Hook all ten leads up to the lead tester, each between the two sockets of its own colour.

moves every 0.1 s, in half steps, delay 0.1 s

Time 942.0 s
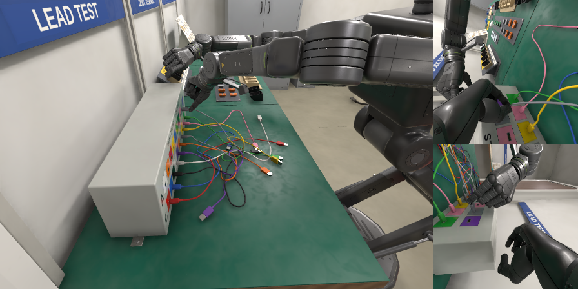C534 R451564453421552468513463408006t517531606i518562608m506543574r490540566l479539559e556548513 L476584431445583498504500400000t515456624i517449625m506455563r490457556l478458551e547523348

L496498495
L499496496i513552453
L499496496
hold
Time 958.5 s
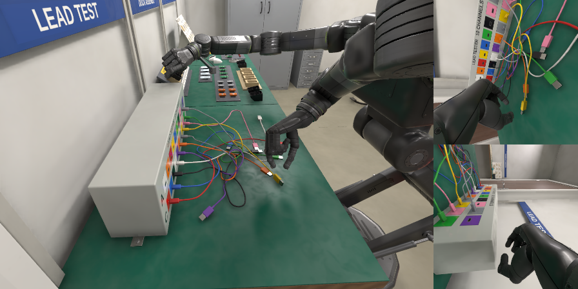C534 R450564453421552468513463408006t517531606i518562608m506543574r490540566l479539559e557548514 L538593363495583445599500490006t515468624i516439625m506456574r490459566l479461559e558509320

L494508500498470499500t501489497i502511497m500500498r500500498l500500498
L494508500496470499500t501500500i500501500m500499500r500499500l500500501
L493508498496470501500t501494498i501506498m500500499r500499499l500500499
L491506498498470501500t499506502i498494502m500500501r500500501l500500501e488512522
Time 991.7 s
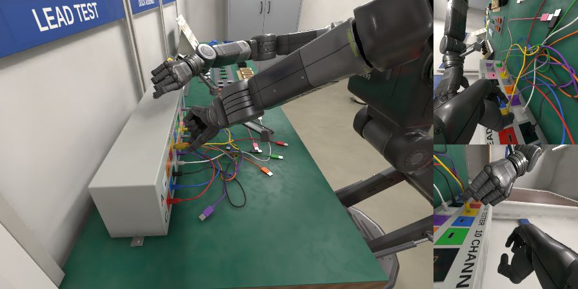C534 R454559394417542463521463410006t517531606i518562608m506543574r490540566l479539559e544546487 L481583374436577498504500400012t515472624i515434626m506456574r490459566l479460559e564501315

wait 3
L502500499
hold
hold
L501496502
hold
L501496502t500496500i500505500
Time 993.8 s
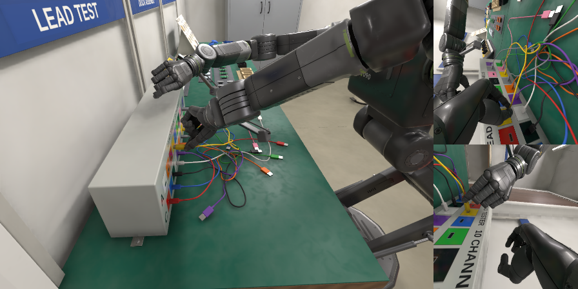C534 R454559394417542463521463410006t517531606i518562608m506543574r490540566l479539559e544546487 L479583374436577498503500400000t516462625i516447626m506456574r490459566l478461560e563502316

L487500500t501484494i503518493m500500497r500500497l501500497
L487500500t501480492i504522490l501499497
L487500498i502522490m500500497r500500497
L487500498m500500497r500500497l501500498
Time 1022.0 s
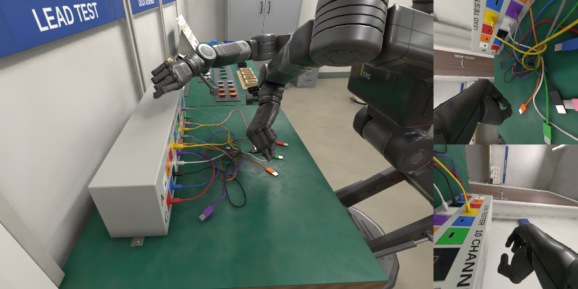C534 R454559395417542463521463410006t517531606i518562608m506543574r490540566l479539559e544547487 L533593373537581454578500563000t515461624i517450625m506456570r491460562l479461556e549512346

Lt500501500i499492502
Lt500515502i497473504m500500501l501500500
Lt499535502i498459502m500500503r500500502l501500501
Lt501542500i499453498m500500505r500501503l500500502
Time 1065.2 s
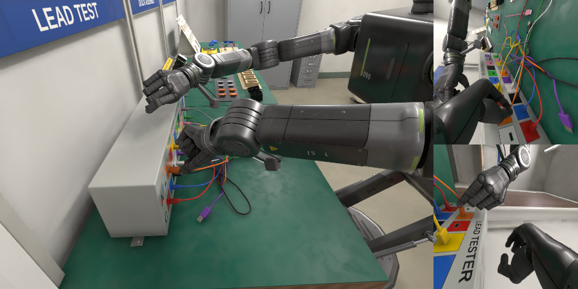C534 R456558370420542457523455414006t517531606i518562608m506543574r490540566l479539559e542549467 L479583350436577498504500400000t516461625i517451625m507455563r490457556l478458551e576527292

L490496501i502511495
L488496502t500484494i502514494
L486496502t500482494i502516493
L486498502t499481493i500518492
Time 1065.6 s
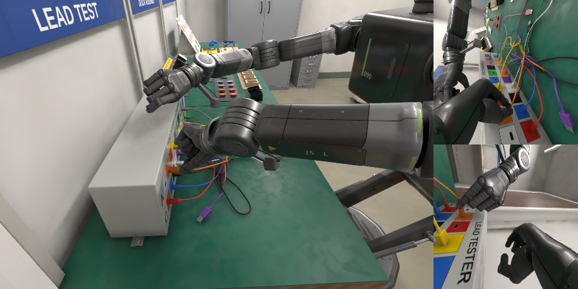C534 R456558370420541457523456414006t517531606i518562608m506543574r490540566l479539559e542549467 L478583350436577498504500400000t518461625i520450625m507455563r490457556l478458551e575528293

Lt498479492i498519491
L488496502t500477490i501522489
hold
L485494500
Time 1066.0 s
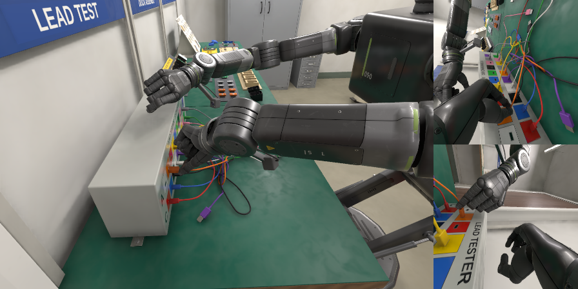C534 R456558370420541457523456414006t517531606i518562608m506543574r490540566l479539559e543550467 L478583350437577498504500400000t516461625i518451625m507455563r490457556l478458551e574528294

hold
hold
L484494501
L484496503
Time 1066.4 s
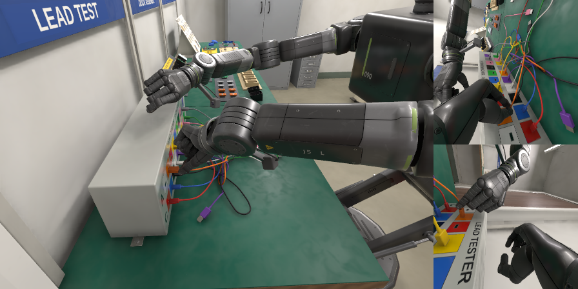C534 R456558370420541457523455414006t517531606i518562608m506543574r490540566l479539559e543550467 L478583351437578498504500400000t516461625i518451625m507455563r490457556l478458551e574528294

L482498503
hold
L483498499
L482498495
L482496495
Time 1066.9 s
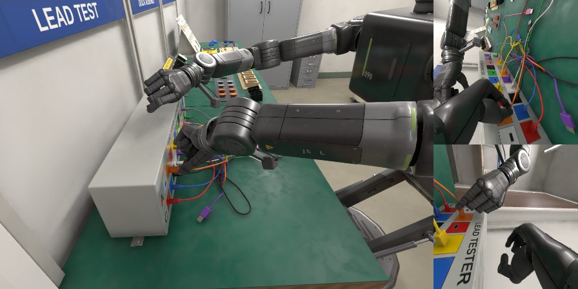C534 R457558370420541457523456414006t517531606i518562608m506543574r490540566l479539559e542550467 L478584351437577497504500400000t516461625i518451625m507455563r490457556l478458551e574528294

L482494495
L480494498
L481494499
L481496499
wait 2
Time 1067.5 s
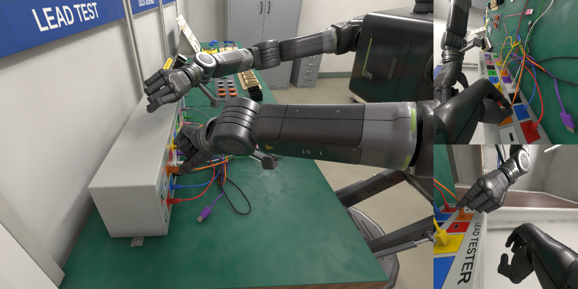C534 R457558370420541457523455414006t517531606i518562608m506543574r490540566l479539559e542550467 L478584351437578498504500400000t516461625i518451625m507455563r490457556l478458551e574528294

hold
hold
hold
hold
L482496501
hold
L481498499
hold
hold
L480496498
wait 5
L490498495t501479492i502518492m500500501r500500501
L500498492t500492496i500504497m500501505r500502504l501502502
L502498493t499507499i498487500m500499507r500502507l501502506
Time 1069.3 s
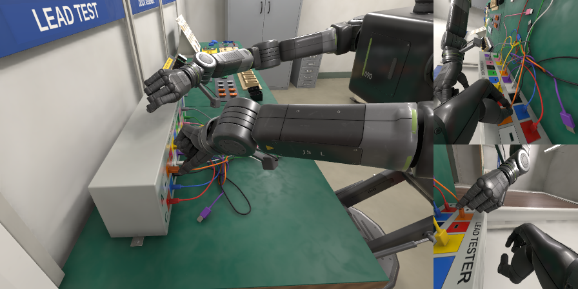C534 R456558371420541457523455414006t517531606i518562608m506543574r490540566l479539559e542550467 L478583351436577498504500400000t516461625i518451625m507455563r490457556l478459551e574528294

L505498494t499513499i498482500m500501509r500502508l500501505
L505496496t499515500i497482500m500501507l500501503
L513494502t500509500i498489500r500501503l500500502
L528482504t500502500i499497500r500500502e515480489
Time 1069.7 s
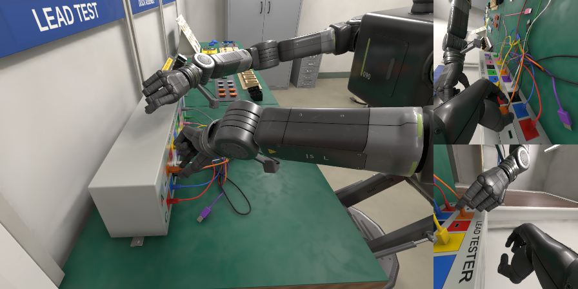C534 R456558370420542457523455414006t517531606i518562608m506543574r490540566l479539559e542549467 L479584349436577498504500400014t515473624i515432625m507456573r490460565l479461557e576529292

L545468505500498500500i500501500l500500502
L564460506499488502500
L578460508499480502500
L579462512499476504500e551458476
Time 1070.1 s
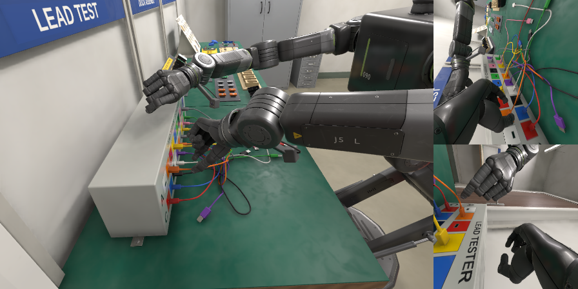C534 R456558370420541457523455414006t517531606i518562608m506543574r490540566l479539559e542549467 L488578350435576494509500400015t515474624i515432625m507457574r490459566l478461559e582522289

L569466513501478504500l501500501e547486475
L542480508501486502500e528506483
Le510506493
L502498501
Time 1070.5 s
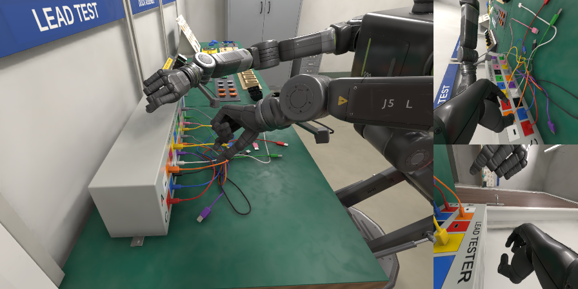C534 R456558370420541457523455414006t517531606i518562608m506543574r490540566l479539559e542549467 L499573351434574486521500402015t515474624i515432625m507457574r490459566l479461560e591517284

hold
hold
Lt500501501i500499501
Lt499509502i499490502
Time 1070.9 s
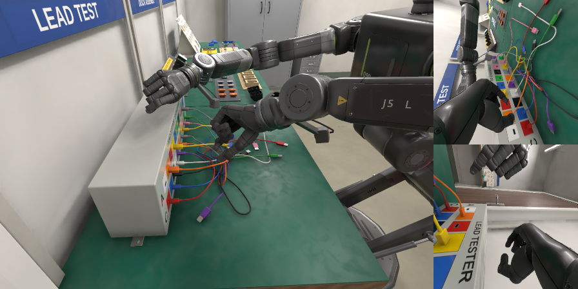C534 R456558370420542457523455414006t517531606i518562608m506543574r490540566l479539559e542549467 L499573351435574486521500402015t515474624i515432625m507457574r490459566l479461560e591518284

Lt499522502i499476502
Lt500532499i500469498
Lt501529497i501475496
hold
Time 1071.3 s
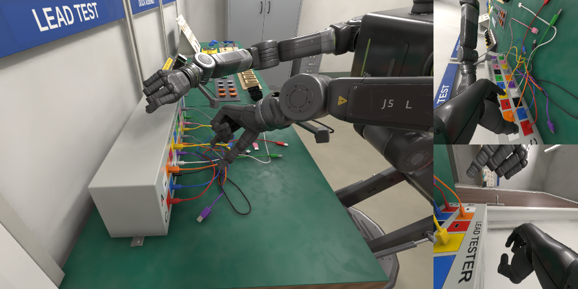C534 R456558370420542457523455414006t517532606i518562608m506543574r490540566l479539559e542549467 L499573351435574486521500402055t514500626i514404626m507457574r490459566l479461560e591518284

hold
hold
hold
R502498527 L520504523500492500500t500495501i500506501
R501498552502500501500 L541510544500486500500t500489502i500512501
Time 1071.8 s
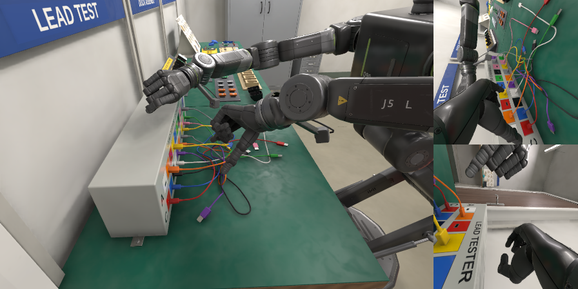C534 R456558370420542457523455414006t517531606i518562608m506543574r490540566l479539559e542549467 L499573351435575486521500402070t515512623i515397625m507457574r490459566l479461560e591518284

R497498580502502501500 L560514567498480501500t500486501i500510500
R499498592502502501500e507498571 L569514577498476501500t500489498i500506498
R497500601502502501500 L574518584500472500500t500490493i500507490
R496500604504502501500 L565522585501470502500t500489485i501511482
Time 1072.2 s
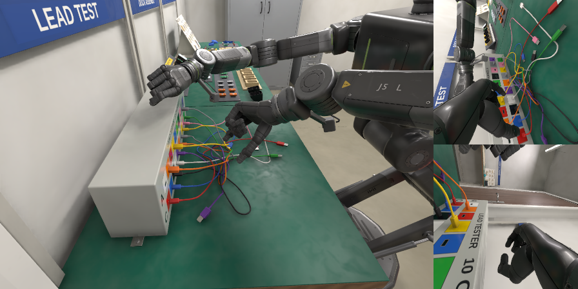C534 R455558384419541458523457413006t517532606i518562608m506543574r490540566l479539559e543550479 L510576362437575478533499405049t515498624i515410625m507457574r490459566l479461560e587520285

R496500604504502501500 L544536589501470502500t500490485i501510485
R496500604e522504564 L520550592501472502500t501490489i501509492e387530597
R496500604502502501500 L503560591500472500500t501488495i501510498
R497498601504502501500 L493560581500474500500t501490498i501506499
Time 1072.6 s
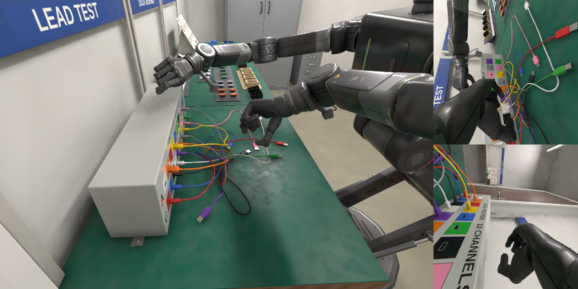C534 R454559404418542461522460411006t517532606i518562608m506543574r490540566l479539559e547551493 L519583379442574466551500414029t516484608i516424608m507457574r490459566l479461560e569526299

R499498592504502501500 L493558561500480500500t500497499i500505499
R500498582 L495554539500488500500i500503500
R500498561502500501500 L497548518t500501500i500502500e483532532
R498498542502500501500 L500540506t501498500e493524517
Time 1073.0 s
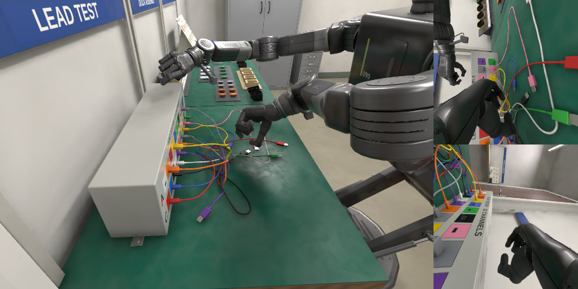C534 R453559423418542462521462410006t517532606i518562608m506543574r490540566l479539559e552552503 L517595391448574458562500422017t517477606i517432607m507457574r490459566l479461560e556535316

R500498521 L502522499501500502500t500499500i500502500e498514507
L501508498t500495499i501507498m500500498r500500498l500500498
Lt500499500i500501500m499500500r500501500l499500500
Lt500499500i499498500m500500501l500500501
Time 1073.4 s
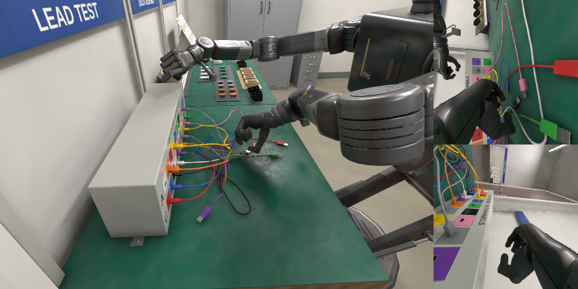C534 R453559429417542463521463410006t517532606i518562608m506543574r490540566l479539559e553552506 L517601392448574458563500422014t517475606i518435607m507457574r490459566l479461559e555538319

Li499496501r500500501l500500501
hold
hold
hold
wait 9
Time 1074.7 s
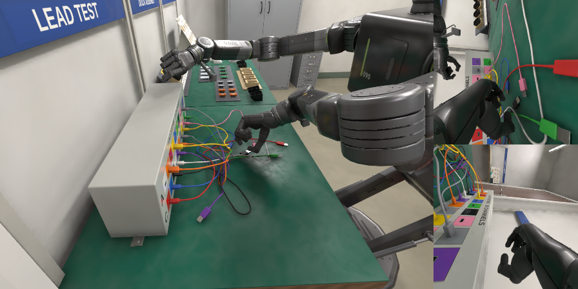C534 R453559429417542463521463410006t517532606i518562608m506543574r490540566l479539559e553552506 L517601392448574458563500422014t517474606i517433608m507457574r490460566l479461560e555538318

hold
hold
R501498498 L503498497
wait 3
L502512501503506497500t500498500i500502500
L503524503505512494500t501497500i501504499m500500499r500500499l500500499
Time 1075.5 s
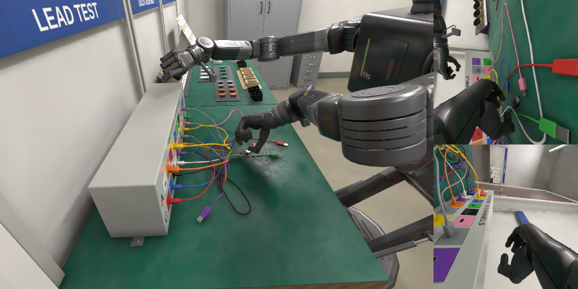C534 R453559429417542463521463410006t517532606i518562608m506543574r490540566l479539559e553552506 L517601392448574458563500422014t517474606i517433608m507457574r490460566l479461560e555538318

L502528501503510495500t500498500i500501500m499500500r499500500l501500500
L501522502t501496499i501504499m500500499r500500499l500500499
L502516501t500501500i500499500m500500501r500500501l500500501
L502512501
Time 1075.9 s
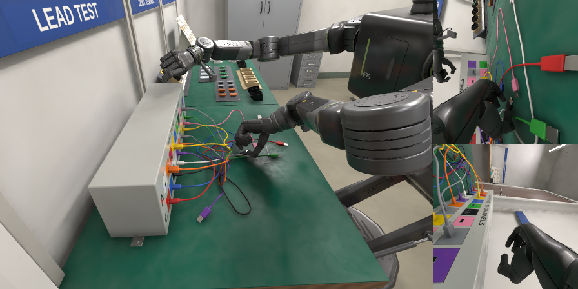C534 R453559429417542463521463410006t517532606i518562608m506543574r490540566l479539559e553552506 L517605393448576462558500419010t517471606i518435607m506457574r490460566l479461559e556541316

L502508499t500502501
L502506499
Li499499501r500500499l501500499
hold
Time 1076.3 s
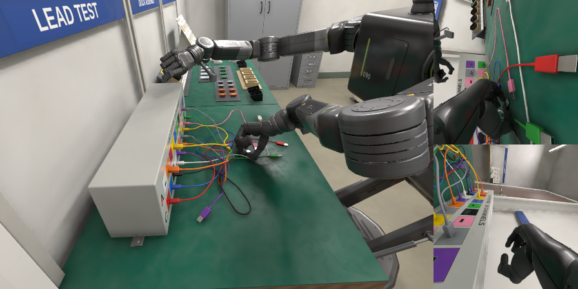C534 R453559429417542463521463410006t517532606i518562608m506543574r490540566l479539559e553552506 L517607393447576462558500419011t517472606i518435607m506457575r490460567l478461560e556542317

hold
R502498499 Lt501496501i501504501
hold
L501506498t501496500
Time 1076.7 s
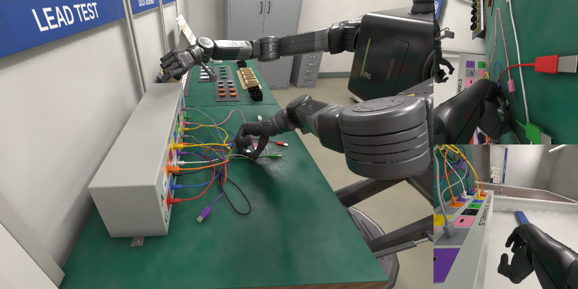C534 R453559429417542463521463410006t517532606i518562608m506543574r490540566l479539559e553552506 L517607393447576463558500419009t517470606i518436607m506457575r490460566l479461559e556542317

Lt500497500i500505500
hold
L505506494499500498500t500498500i500505500
Lt501500499i500502499m500500499
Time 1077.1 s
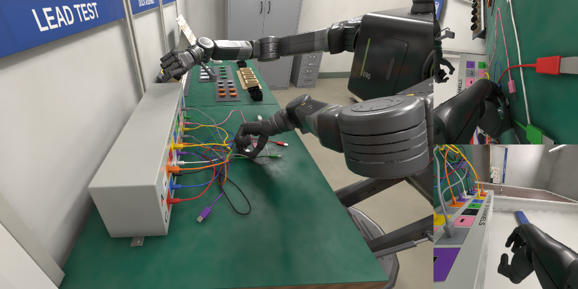C534 R453559429417542463521462410006t517532606i518562608m506543574r490540566l479539559e553553506 L517607393447576463558501419005t517467607i518438608m506457575r490460566l479461559e556542317

Lt501496497i501506497m500500497r500499498l500500498
Lt502492496i502509496r500500497
Lm500500497r500500497l501500497
Lm500500497r500500497
